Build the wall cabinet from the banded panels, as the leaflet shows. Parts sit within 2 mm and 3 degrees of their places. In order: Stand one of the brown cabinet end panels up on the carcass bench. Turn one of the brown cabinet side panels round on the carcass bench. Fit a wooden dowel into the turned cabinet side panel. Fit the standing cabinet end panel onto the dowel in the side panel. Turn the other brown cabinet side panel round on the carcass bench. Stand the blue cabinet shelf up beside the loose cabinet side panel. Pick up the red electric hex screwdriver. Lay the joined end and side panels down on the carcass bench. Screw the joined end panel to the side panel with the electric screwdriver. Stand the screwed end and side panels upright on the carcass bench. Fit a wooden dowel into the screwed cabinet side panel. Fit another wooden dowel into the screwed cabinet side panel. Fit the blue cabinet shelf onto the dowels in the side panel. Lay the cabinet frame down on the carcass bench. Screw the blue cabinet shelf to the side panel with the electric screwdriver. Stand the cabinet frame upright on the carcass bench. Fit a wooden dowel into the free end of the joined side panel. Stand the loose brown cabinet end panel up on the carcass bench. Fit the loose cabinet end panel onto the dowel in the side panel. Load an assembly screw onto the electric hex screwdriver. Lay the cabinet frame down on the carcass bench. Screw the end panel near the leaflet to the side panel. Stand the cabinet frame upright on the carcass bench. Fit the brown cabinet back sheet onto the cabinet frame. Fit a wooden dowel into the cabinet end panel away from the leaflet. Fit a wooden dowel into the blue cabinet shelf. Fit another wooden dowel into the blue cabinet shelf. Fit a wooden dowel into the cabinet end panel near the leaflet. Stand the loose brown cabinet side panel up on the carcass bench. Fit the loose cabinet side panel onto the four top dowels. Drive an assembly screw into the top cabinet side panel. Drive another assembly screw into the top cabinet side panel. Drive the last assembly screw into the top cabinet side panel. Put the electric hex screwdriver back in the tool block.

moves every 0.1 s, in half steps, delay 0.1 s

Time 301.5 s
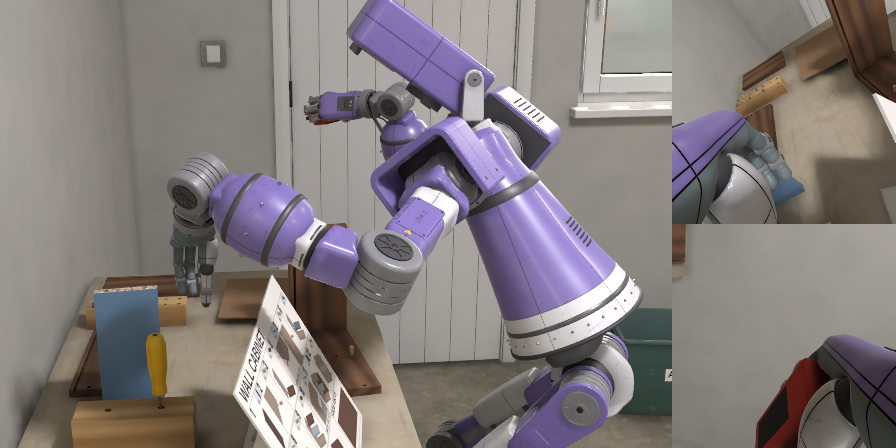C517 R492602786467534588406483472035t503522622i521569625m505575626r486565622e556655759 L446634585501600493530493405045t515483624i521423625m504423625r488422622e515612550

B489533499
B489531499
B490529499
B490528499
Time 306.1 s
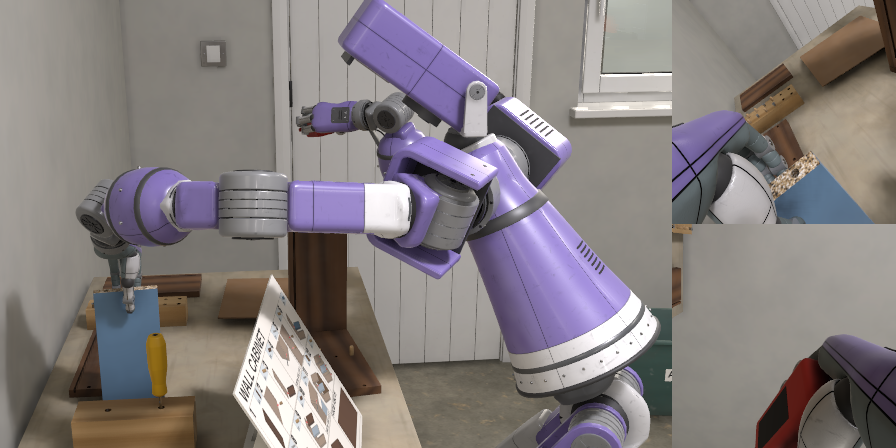C517 R489602753468534589405483472035t503522622i521569625m505575626r486565622e552655723 L411649614500600500511500401029t515474623i521431625m504429625r488428622e471588550

L500542500
L502534500i500499500
L500518500
hold
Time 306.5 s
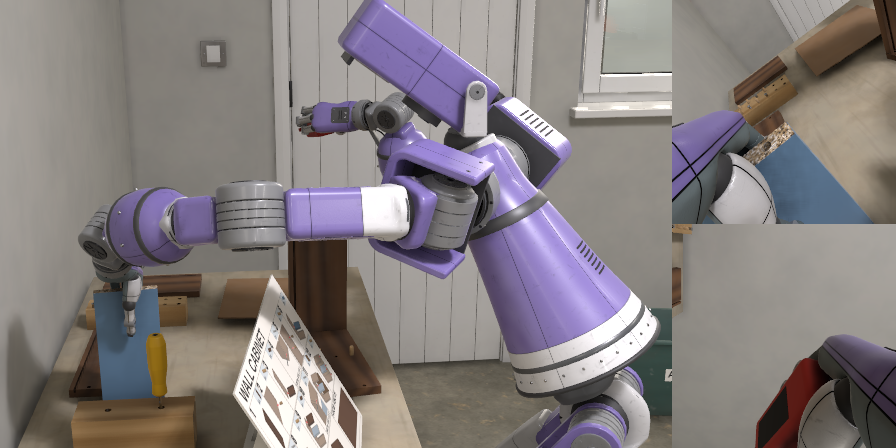C517 R489602753468534589405483472035t503522622i521569625m505575626r486565622e552655723 L411659614500600500511500401033t515477624i521429626m504429626r488428622e470592551

hold
hold
Lt500495500i500506500m500506500r500505500
hold
Lt500495500i500506500m500506500r500505500
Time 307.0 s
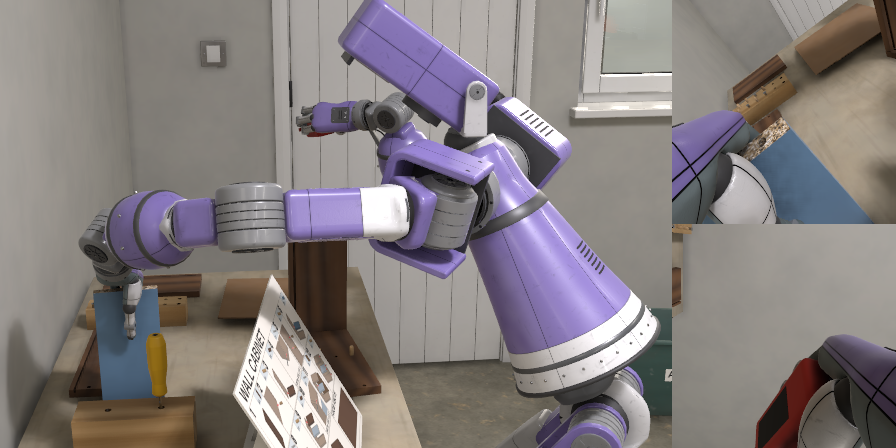C517 R489602753468534589405483472035t503522622i521569625m505575626r486565622e552655723 L411659614500600500511500401028t515475624i521432626m504432626r488430622e470593551

Lt500496500i500506500m500506500r500505500
Lt500496500i500506500m500506500r500505500
Lt500496500i500506500m500506500r500505500
Lt500496500i500507499m500506499r500505500
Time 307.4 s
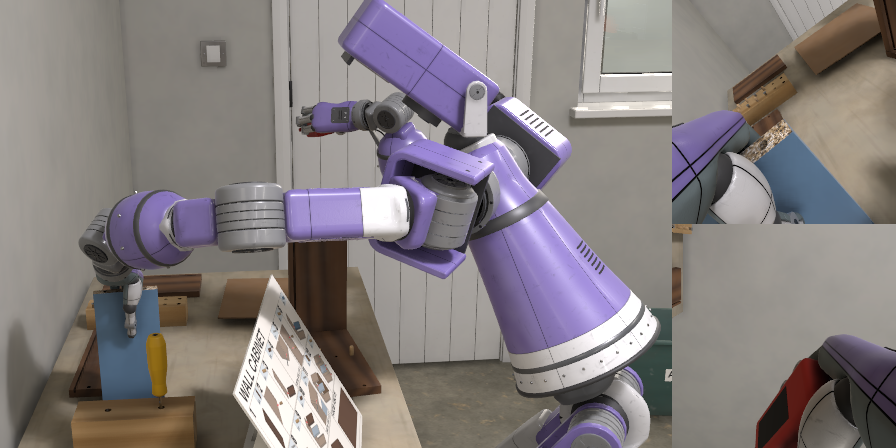C517 R489602753468534589405483472035t503522622i521569625m505575626r486565622e552655723 L411659614500600500511500401015t515470624i521439626m504440626r488437622e470593551

Lt501500500i500502499m500506499r500505500
Lt500497499i500503499m500501499r500506500
Lt501488497i500506498m500502499r500508500
Lt502480494i499510497m500504498
